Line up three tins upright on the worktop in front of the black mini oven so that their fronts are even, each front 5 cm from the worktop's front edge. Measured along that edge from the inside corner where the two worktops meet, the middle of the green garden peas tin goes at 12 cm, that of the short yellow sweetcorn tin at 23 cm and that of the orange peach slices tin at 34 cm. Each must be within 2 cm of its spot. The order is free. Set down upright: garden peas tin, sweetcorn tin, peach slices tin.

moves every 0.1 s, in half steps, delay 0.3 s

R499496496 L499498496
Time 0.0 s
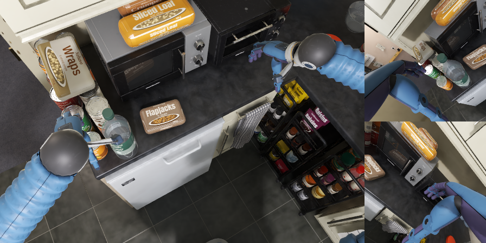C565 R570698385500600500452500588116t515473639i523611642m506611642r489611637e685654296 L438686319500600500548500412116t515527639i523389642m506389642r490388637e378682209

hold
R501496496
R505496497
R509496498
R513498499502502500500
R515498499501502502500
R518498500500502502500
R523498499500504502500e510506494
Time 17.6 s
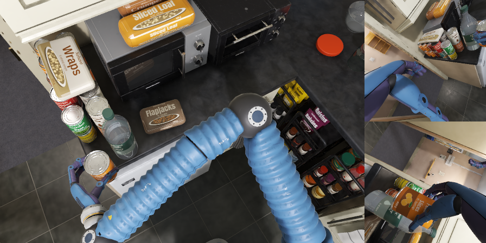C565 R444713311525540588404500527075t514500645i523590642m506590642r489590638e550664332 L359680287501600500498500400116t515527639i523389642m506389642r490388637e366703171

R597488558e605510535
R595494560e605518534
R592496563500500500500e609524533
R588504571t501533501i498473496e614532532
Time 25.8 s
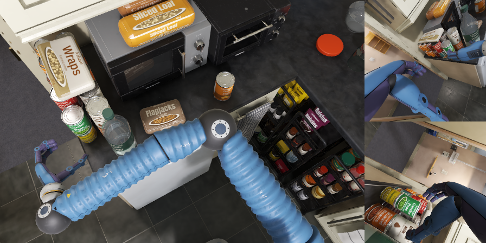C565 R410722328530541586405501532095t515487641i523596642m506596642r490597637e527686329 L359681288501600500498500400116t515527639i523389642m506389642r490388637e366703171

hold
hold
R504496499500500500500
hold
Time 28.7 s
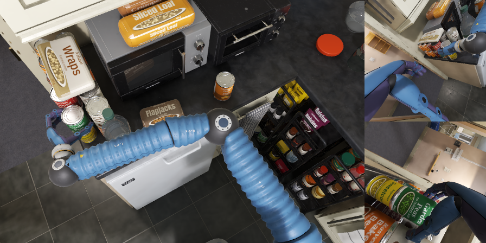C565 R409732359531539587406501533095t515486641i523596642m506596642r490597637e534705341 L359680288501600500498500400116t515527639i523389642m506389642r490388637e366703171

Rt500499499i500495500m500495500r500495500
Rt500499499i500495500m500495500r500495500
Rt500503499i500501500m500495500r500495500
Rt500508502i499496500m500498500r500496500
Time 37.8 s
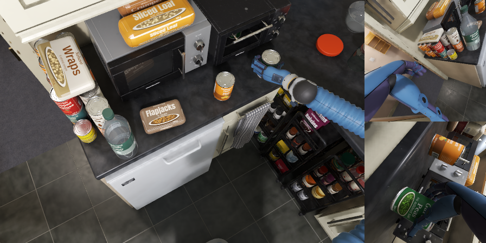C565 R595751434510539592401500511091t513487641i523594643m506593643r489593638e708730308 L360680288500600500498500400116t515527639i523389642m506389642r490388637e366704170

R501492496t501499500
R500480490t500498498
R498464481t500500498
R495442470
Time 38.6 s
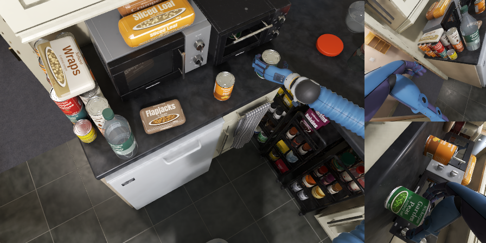C565 R595744431510539592401500511093t515487641i523595643m506596643r489597638e709730306 L360680288500600500498500400116t515527639i523389642m506389642r490388637e366704170

R423468426498504500500
R421474426
R419476425500504500500e461464544
R419476425
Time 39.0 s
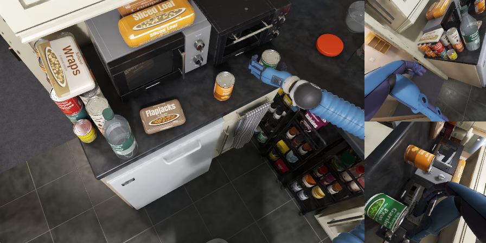C565 R585731417512539591401500512093t515487641i523595643m506596643r489597638e707727309 L360680288500600500498500400116t515527639i523389642m506389642r490388637e366704170

R419474425500504500500
R419480425498504501500
R419478425498504501500
R419476425498504500500e424448560
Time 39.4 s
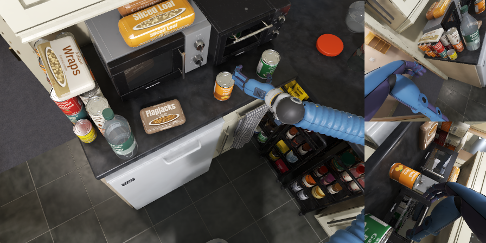C565 R568726402514539591401500515093t515487641i523595643m506596643r489597638e700721318 L360680288500600500498500400116t515527639i523389642m506389642r490388637e366704170

R419474425498504500500e416440558
R421476426e409442554
R422478424500504500500e402446555
R421476426500504500500e393442550
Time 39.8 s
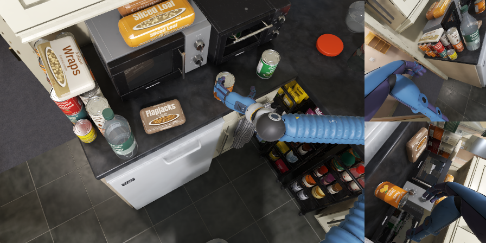C565 R550723386516541590402500518093t515487641i523595643m506596643r489597638e686712330 L359680288501600500498500400116t515527639i523389642m506389642r490388637e366704170

R421476426498504500500e390440546
R421478426498504500500e381440539
R421476426e379442533
R421476426500504502500e374446527
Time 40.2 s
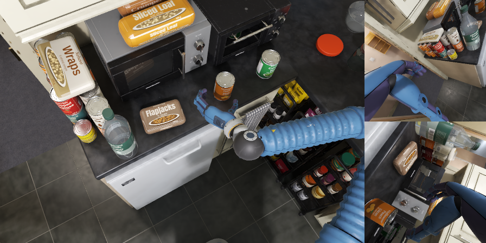C565 R532718370519541589402500521093t515487641i523595643m506596643r489597638e666699341 L359680288501600500498500400116t515527639i523389642m506389642r490388637e366704170

R423476426e372448519
R423478428498504500500e370450512
R423478428498504500500e370450504
R421480427e369454495
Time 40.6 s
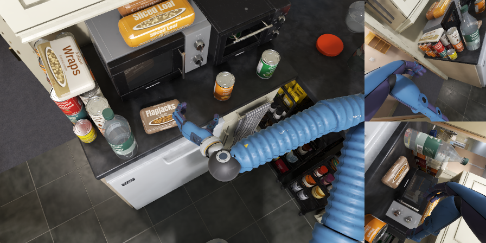C565 R515714355521542588403500523093t515487641i523595643m506596643r489597638e641686348 L359680288501600500498500400116t515527639i523389642m506389642r490388637e366704170

R418482429500502502500e367460489
R416486430e369470487
R415488434500502500500e369474481
R415494436500502500500e372478475
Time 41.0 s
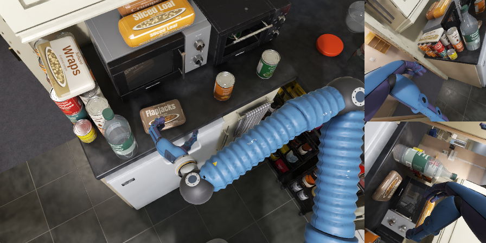C565 R497710339523543587403500526093t515487641i523595643m506596643r489597638e614674349 L359680288501600500498500400116t515527639i523389642m506389642r490388637e366704170

R412496438e384452453
R412498440e390450445
R409500441e388472451
R407510449500500502500e386500460
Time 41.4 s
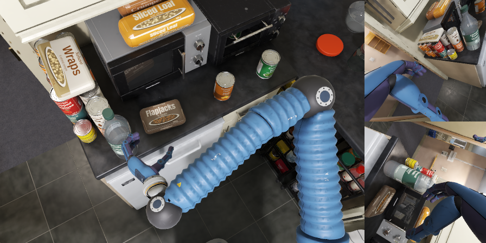C565 R478708325525544586404501528093t515487641i523595643m506596643r489597638e586667345 L359680288501600500498500400116t515527639i523389642m506389642r490388637e366704170

R405516459500500500500e388512463
R403522468e393518464
R404530481502500500500e399526465
R407540500e408536472
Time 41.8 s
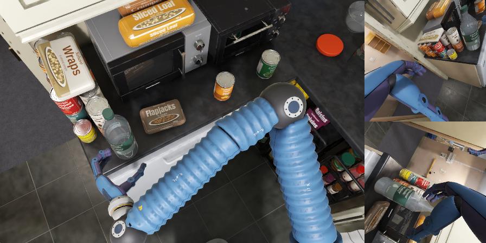C565 R457709313526543586404500528093t515487641i523595643m506596643r489597638e563660334 L359680287501600500498500400116t515527639i523389642m506389642r490388637e366704170

R411550518504500501500
R419556536504500501500e427580503
R427562548504500499500e435626530
R434564560504500499500e444648538
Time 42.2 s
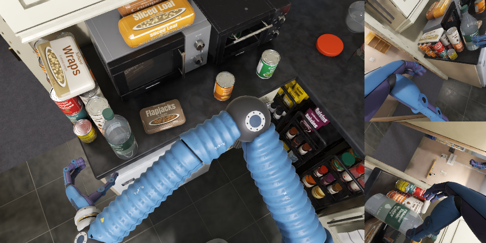C565 R436717309527543586404501529093t515487641i523595643m506596643r489597638e543664327 L359680288501600500498500400116t515527639i523389642m506389642r490388637e366703171

R439564564506502499500e454636528
R443562565e459624517
R444562563506500499500e465618510
R447558559506500499500e467598500
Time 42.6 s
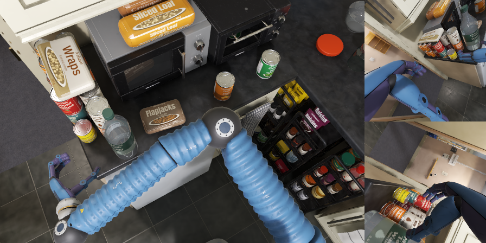C565 R419730319529540587405501531093t515487641i523595643m506596643r489597638e530686331 L359681288501600500498500400116t515527639i523389642m506389642r490388637e366703171

R455552551506500499500e468590494
R468534538e475574494
R484520523502500500500e483548494 L504496499
R497508512e491524496
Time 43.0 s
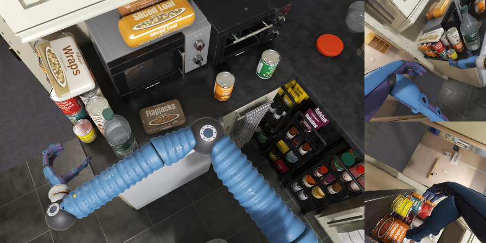C565 R406744332531537587406501533093t515487641i523595643m506596643r489597638e522709334 L359680288501600500498500400116t515527639i523389642m506389642r490388637e366704171

hold
hold
R504496501
hold
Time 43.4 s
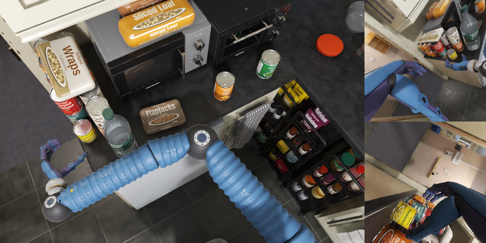C565 R401749337532536588406501534093t515487641i523595643m506596643r489597638e520718333 L359680288501600500498500400116t515527639i523389642m506389642r490388637e366703171

hold
hold
R502496500
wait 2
R508500510
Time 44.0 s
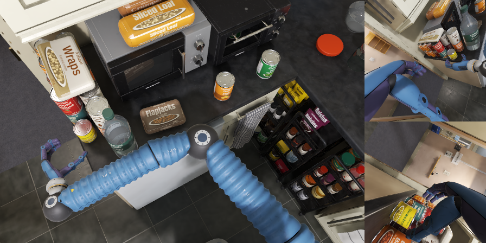C565 R401749338531536588406500533093t515487641i523595643m506596643r489597638e520718333 L359680288501600500498500400116t515527639i523389642m506389642r490388637e366703171

R511506521
R517512541
R522516555500502500500
R524518561e523546522
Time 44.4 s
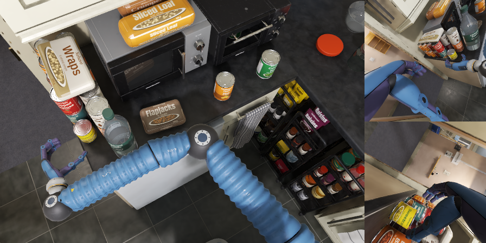C565 R402749339531536588406500533093t515487641i523595643m506596643r489597638e521719334 L359680288501600500498500400116t515527639i523389642m506389642r490388637e366703171

R524516555e520552519
R520512544e517536514
R515502532
R513504524
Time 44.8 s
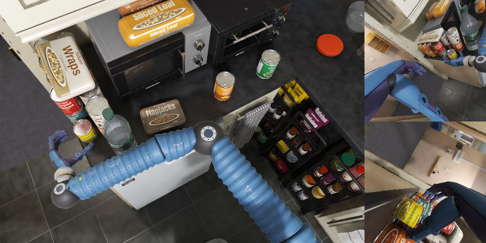C565 R405753349532536588406500534093t515487641i523595643m506596643r489597638e526723339 L359680288501600500498500400116t515527639i523389642m506389642r490388637e366703171

R509502521
R507500512
hold
hold
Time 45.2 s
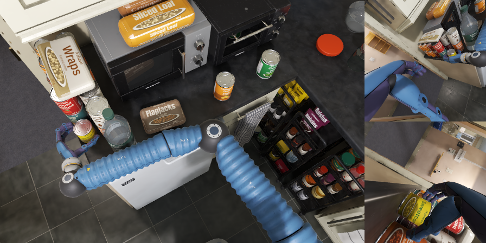C565 R408756357532536588406500534093t515487641i523595643m506596643r489597638e531727342 L359680287501600500498500400116t515527639i523389642m506389642r490388637e366703170

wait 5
Rt500501502i500498500m500497500r500497500
Rt500502501i500496499m500495499r500495500
hold
Rt500505499i500495500m500495500r500495500
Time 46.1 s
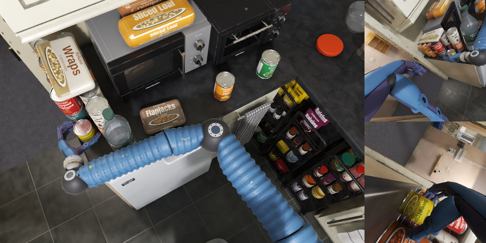C565 R409756359532536588406500534093t515487641i523595643m506596643r489597638e532728343 L359680288501600500498500400116t515527639i523389642m506389642r490388637e366703170

Ri500494500m500495500r500495500
Rm500495500r500495500
R500496498t500505499i500495500m500495500r500495500
Rt500500499i500495500m500495500r500495500
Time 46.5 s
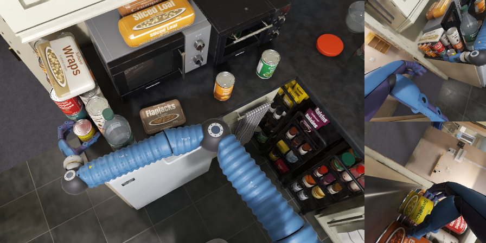C565 R409756359532536588406500534087t515488644i523590642m506590642r489591638e532728343 L359680288501600500498500400116t515527639i523389642m506389642r490388637e366703170

R502496499t500498500i500500501m500499500r500495500
Rt500515504i499492499m500497499r500496500
Rt501533506i499483497m500492498r500496499
Rt501546504i498476495m500488497r500494499
